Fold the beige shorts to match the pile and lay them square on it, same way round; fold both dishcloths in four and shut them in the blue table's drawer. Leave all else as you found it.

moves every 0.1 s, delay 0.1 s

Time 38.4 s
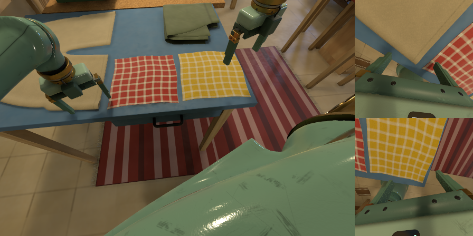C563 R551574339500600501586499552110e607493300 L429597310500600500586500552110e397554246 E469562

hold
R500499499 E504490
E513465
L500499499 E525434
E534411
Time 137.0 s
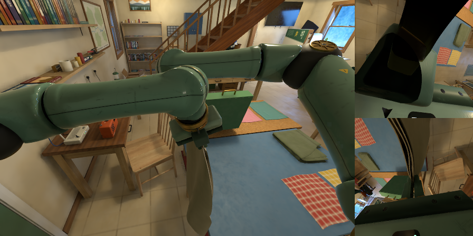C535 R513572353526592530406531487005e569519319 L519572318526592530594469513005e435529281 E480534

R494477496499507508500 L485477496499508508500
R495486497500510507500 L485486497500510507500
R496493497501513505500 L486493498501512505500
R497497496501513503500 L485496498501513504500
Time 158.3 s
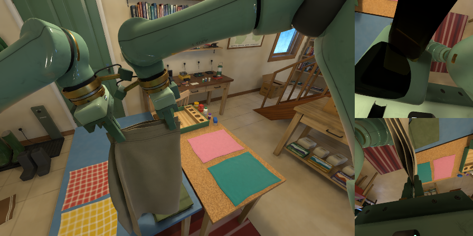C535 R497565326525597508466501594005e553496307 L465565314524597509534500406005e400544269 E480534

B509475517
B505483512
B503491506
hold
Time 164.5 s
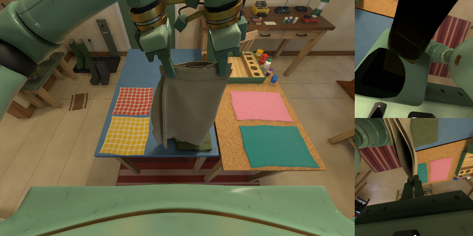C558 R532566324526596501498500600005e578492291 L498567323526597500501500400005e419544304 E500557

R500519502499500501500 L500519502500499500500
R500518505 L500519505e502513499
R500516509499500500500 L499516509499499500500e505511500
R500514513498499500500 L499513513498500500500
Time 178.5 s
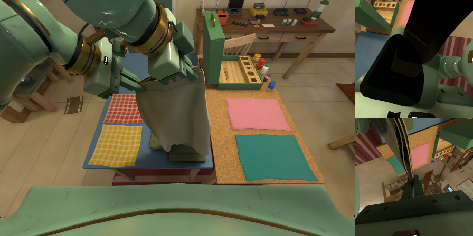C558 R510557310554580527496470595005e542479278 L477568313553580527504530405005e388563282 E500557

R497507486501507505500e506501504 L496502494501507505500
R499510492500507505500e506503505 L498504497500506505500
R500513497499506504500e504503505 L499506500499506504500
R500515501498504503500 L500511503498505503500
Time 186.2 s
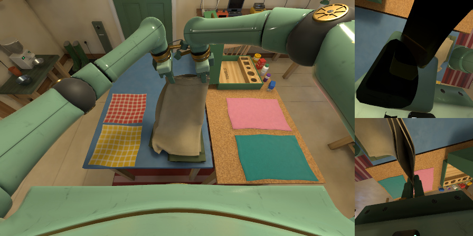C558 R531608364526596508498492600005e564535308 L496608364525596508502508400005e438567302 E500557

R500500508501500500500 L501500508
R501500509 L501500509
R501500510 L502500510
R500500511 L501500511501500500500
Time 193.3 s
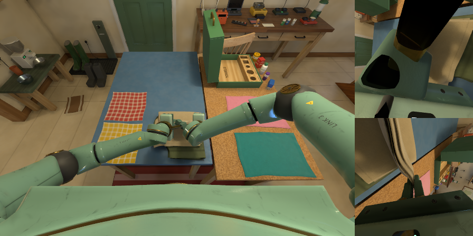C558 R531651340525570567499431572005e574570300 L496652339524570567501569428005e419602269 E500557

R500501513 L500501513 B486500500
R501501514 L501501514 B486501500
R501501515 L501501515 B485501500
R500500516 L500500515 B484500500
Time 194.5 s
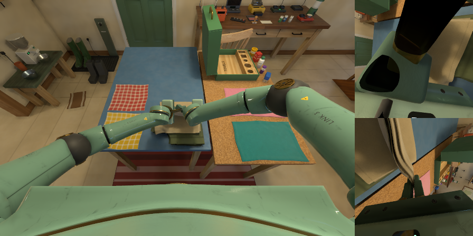C558 R532651360525570567499431572005e569567302 L497652359524570567501569428005e427596280 E500557

R500501514 L500501514 B486500500
R501501513 L501501513 B487501499
R500500511 L501500511 B488501499
R499501510 L500501510 B489500500
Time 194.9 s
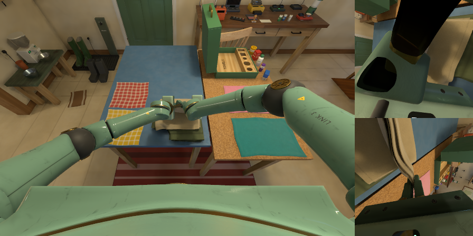C558 R532651366525570567499431572005e566568302 L497651366525570567501569428005e431594283 E500557

R500501510 L500501509 B490500501
R501501509 L501500508 B492500500
R500501506 L500501507 B494500500
R500501505 L500501505 B495500500
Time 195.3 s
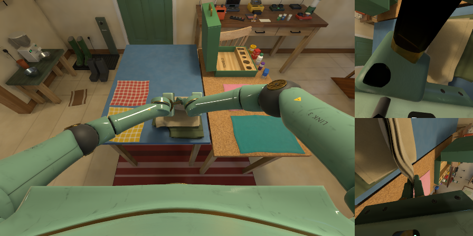C558 R532651370525570567499431572005e565568302 L497651369525570567501569428005e433592285 E500557

R500501504 L500501503 B496500500
L501501502
R500500501
R500501501
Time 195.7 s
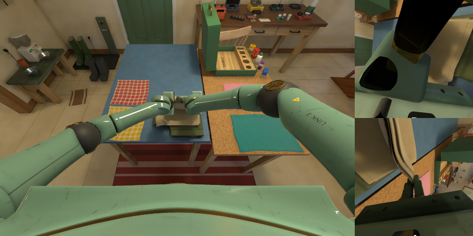C558 R532651371525570567499431572005e564569302 L497652371525570567501569428005e434592286 E500557

hold
hold
hold
hold
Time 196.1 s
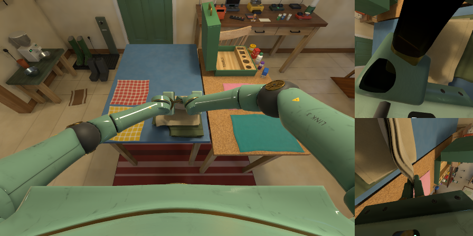C558 R532651371525570567499431572005e564569302 L497652371525570567501569428005e434592286 E500557

R500504498502500500500 L500504497502500500500
R500507495503500500500 L500506494503500500500
R499509491505500500500 L500509491505500500500
R500512489506500500500 L501511490507500500500
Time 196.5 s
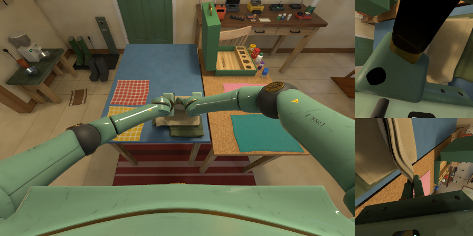C558 R532653370525568569499429570005e564571301 L497653369524568569501571430005e433594283 E500557

R500513488507500500500 L501513489507500500500
R499513488507500500500 L501513488507500500500
R499513489507500500500 L500513488507500500500
R500513489507500500500e504517490 L500512488508500500500
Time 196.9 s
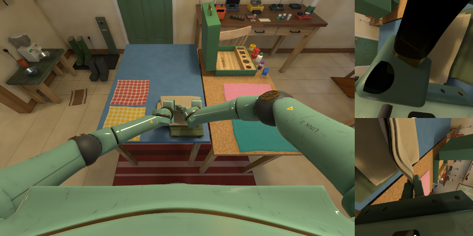C558 R532658365525561575499423564005e564575299 L497658365524562575501577436005e433599278 E500557

R500513488508500501500 L500512489508500500500
R501513488508500501500 L500513489508500500500
R500513489508500500500 L500512489508500500500
R500513489508500500500 L500512488508499500500
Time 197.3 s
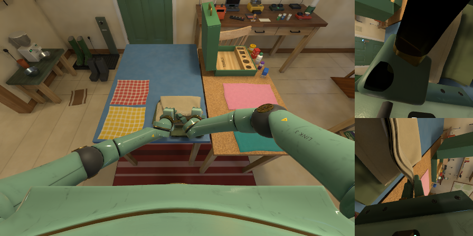C558 R532663360524552582499416554005e563585293 L497664359524552582500584446005e435605269 E500557

R499513488508500500500 L500513488508499500500
R500513488507500500500 L500513488507500500500
R500513488506500500500 L501513487506501500500
R500513488505500500500 L501513488506500500500
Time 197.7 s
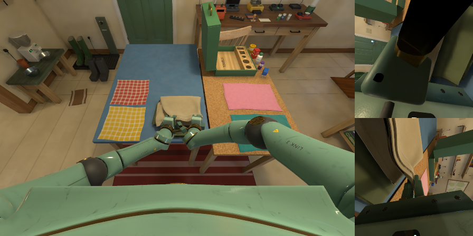C558 R532669354524543587499410544005e560592287 L497669354524543587501589455005e439609263 E500557

R500513488505500500500 L500513488506500500500
R500513488506500500500e496514485 L500513488506500500500
R500513488506500500500e495515483 L500514487506500500500
R500513488506500500500 L500513488506500500500
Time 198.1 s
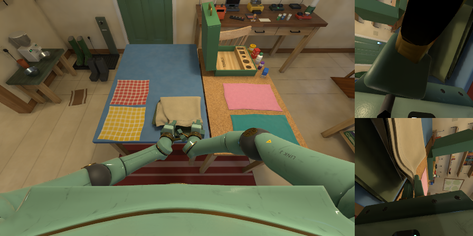C558 R532674349524536590500407537005e557598280 L497674348524536590500593463005e443610260 E500557

R500511490505500500500 L501511490505500500500
R500508493504500500500 L501509493504499500500
R499505496
hold
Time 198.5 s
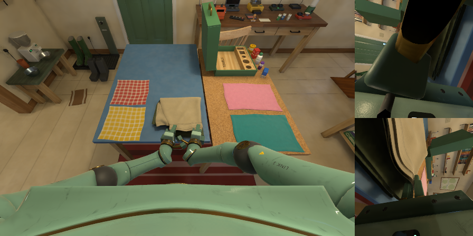C558 R532677345524530592499405531005e553602275 L497677344524530592501595469005e447610260 E500557

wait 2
R500502501
hold
L500503500
L500504501
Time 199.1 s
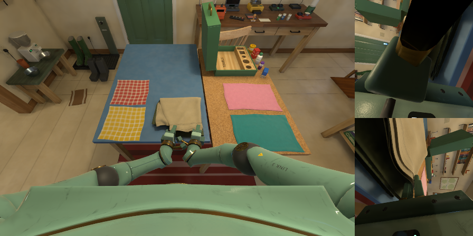C558 R532677345524530592500405531005e553602275 L497677344524530592501595469005e447610260 E500557

L501503501
hold
hold
R499502497502500500500 L500502497502500500500
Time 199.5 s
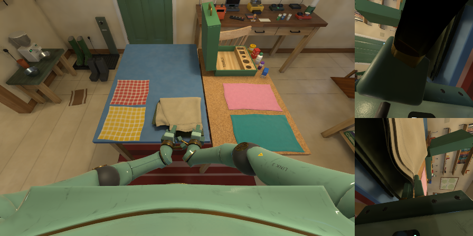C558 R532677345524530592500405531005e553602275 L497678344524530592500595469005e448610260 E500557

R499501495504500500500 L500502495504500500500
R500501496 L501502496
hold
L500502500
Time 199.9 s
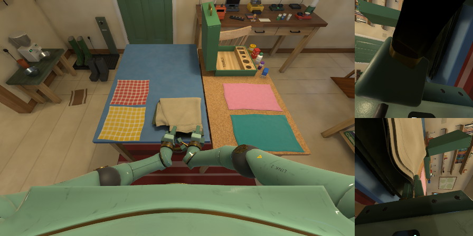C558 R532677344524527593500404528005e553603273 L498677343524527593500596472005e449610259 E500557

hold
R499502500
hold
hold
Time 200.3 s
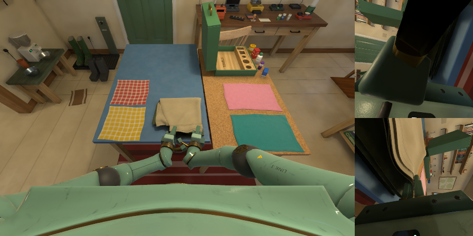C558 R532677343524527593500404528005e553603273 L497677343524527593500596472005e448610259 E500557

hold
R499503500
hold
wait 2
R500502501500500500519 L500502500500500500519
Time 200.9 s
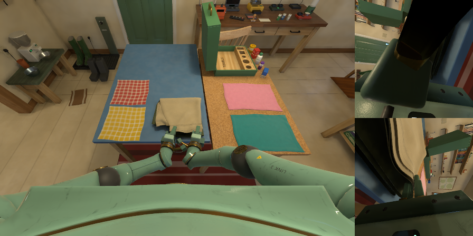C558 R532677343524527593500404528005e552603273 L497677343524527593500596472005e448610259 E500557

hold
hold
L501503500
hold
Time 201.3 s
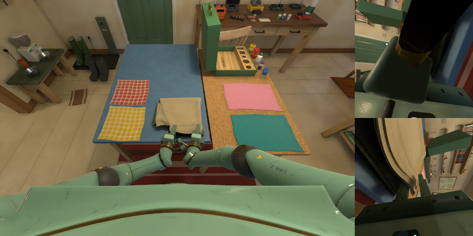C558 R532677343524527593500404528024e552603273 L497677343524527593500596472024e448610259 E500557

hold
hold
R498502495 L499502496
R497502490 L498502490
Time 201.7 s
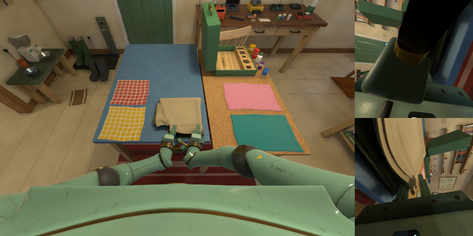C558 R532677342524527593500404528024e553603273 L497677342524527593500596472024e447611258 E500557

R496501485 L496501484
R494499480 L495499481
R494498479 L495497479
R494497479 L495496479
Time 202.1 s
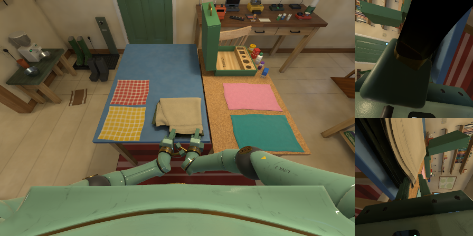C558 R530676334524527593500404528024e557604272 L495676334524527593500596472024e439613252 E500557

R495495480e511500500 L494495479
R495493480e511500500 L495494480
R495491481e513501500 L495491481
R495490483 L495489483
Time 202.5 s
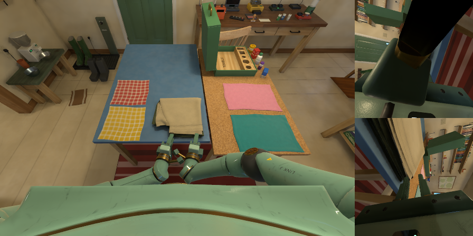C558 R527673325524527593500404528024e561605271 L493673325524527593500596472024e431614244 E500557

R497491487 L497490487
R498493492 L499493491
R499497496 L499497496e492499499
hold
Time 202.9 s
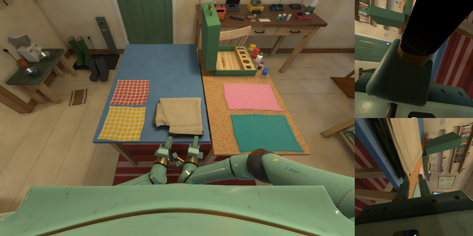C558 R526669321524527593500404528024e565605271 L492669321524527593500596472024e426614241 E500557

hold
hold
R500501500
hold
L501501500e496498506
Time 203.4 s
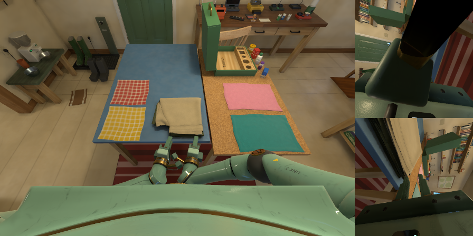C558 R526669321524527593500404528024e565605271 L492669321524527593500596472024e426614241 E500557

Le492495518
L500502500e491492527
Le493491529
Le495490530
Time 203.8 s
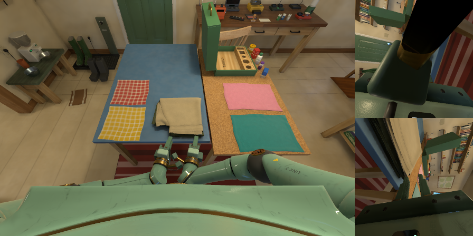C558 R526669321524527593500404528024e565605270 L492669321524527593500596473024e424612251 E500557

L500502499e497489530
Le500488529
L500502500e503487529
Le506487529
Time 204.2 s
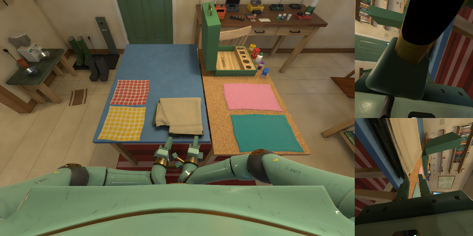C558 R526669321524527593500404528024e565605271 L492669321524526593500596473024e425607264 E500557

L501502500499500500500e508486528
L501502500e511486526
L501502500e514486525
Le516485524
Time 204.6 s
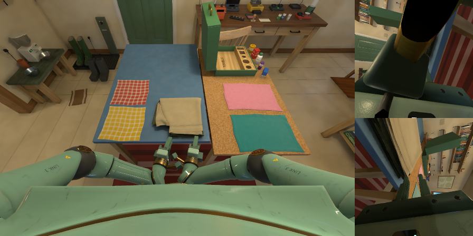C558 R526669321524527593500404528024e565605271 L492669321524526593501596473024e431601275 E500557

L500502500e514487519
Re497494510 Le507493510
Re493491515
R500501500500500500512e493490515 L501501500500500500512
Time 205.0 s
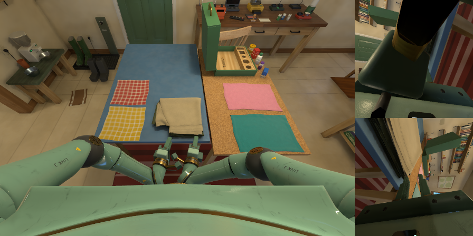C558 R526669321524527593500404528024e563603273 L491669321524527593501596472024e435599279 E500557

R501499501499501501500e498491513 L499499501499498499500
R503496503498504503500e506492511 L495495503496496498500
R506490506496507505500 L490489505494493497500
R506483508494509507500 L485483507492490495500
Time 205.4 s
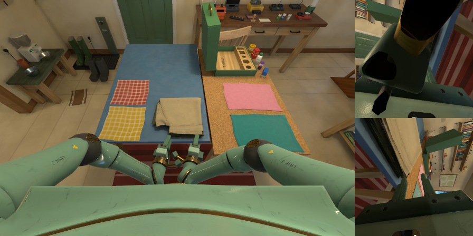C558 R528666323528531591506405531036e564600278 L489666322519531593505594467036e431596281 E500557

R505478509493509508500 L484478509490488494500
R505476510493510509500 L484476510490488494500
R504475511494510509500 L486475510490488494500e478482510
R501475510494510509500 L487475510490488494500e481483509
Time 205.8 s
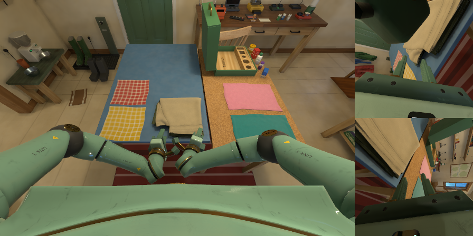C558 R530655327536545582523411539036e572595283 L482655326506544589521587455036e421590285 E500557

R500477509493510509500 L489477509491488494500e483487505
R500481507493511509500 L491481507491487494500e487490503
R499482506494511508500 L492482506490487494500
R499482507493510508500e503495505 L493482507490488494500
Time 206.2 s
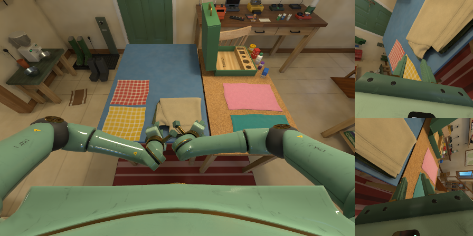C558 R530645330541558570542420543036e576593285 L478646329494558581538577448036e415585287 E500557

R498482507493510509500e503494506 L493481507490488494500
R498481508494510509500 L493481507490487494500
R498480507494510508500e500494505 L493480507490488494500
R498479506493510509500e498492507 L493479507490488494500
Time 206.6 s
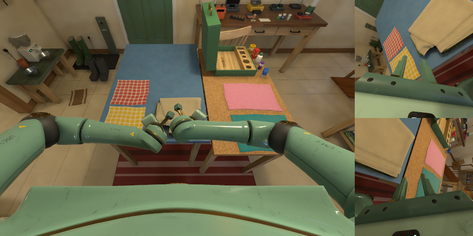C558 R529636333542571557559431543036e576590287 L475636332487571569555564446036e412582288 E500557

R497478507493510509500e497494506 L494478507491488494500
R497478507493510508500e495495505 L495479506490488495500
R497479505493510508500e496490509 L495479506490487495500
R498479504493510509500e499482515 L496478506490487494500
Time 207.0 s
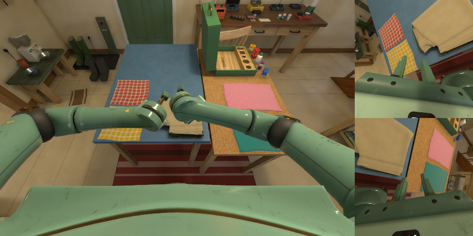C558 R528626336539582542574445539036e575587290 L472626335482582555570550449036e411578290 E500557

R498479504493511509500e502474519 L497478505490488494500
R497479504493511508500e503468521 L497479505490488494500
R497478503493510508500e504465520 L498479505490488494500
R496478502493510509500e505464518 L498478504490488494500
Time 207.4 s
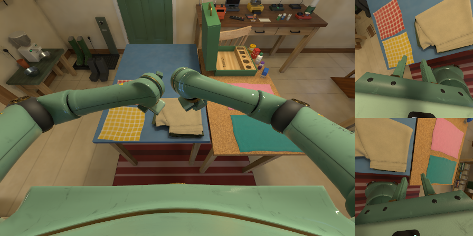C558 R526616337533590528586459532036e576575298 L471616337482591538583535457036e412572294 E500557

R495478502493510509500e504464516 L498477504490488495500
R495477502492511509500e504465514 L498477504489488494500
R494476502492510509500e503468511 L498477504489488494500
R493476502493510509500 L498477504490487494500
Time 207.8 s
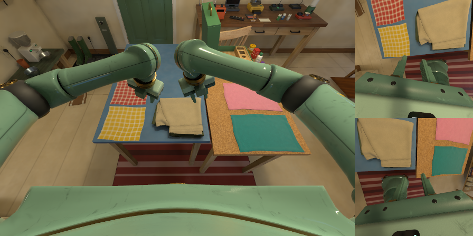C558 R524605338523597513595475521036e577561303 L470605339485597520593520469036e412562298 E500557

R492476501493510509500 L499477503490487494500
R492476501493510509500 L499476502490488494500
R492476501493510509500 L499476503490488494500
R492475500493510509500 L499476503490488494500
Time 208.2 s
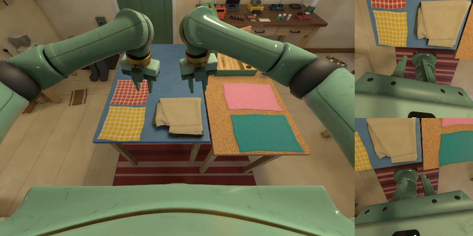C558 R520594339510600499599490508036e577553305 L470594340493600503599508485036e413552301 E500557

R493479500494509508500 L500479502491490495500
R494484500495507506500e500490501 L500484501493492496500
R496491500497504504500 L500491500496495498500
L500497500
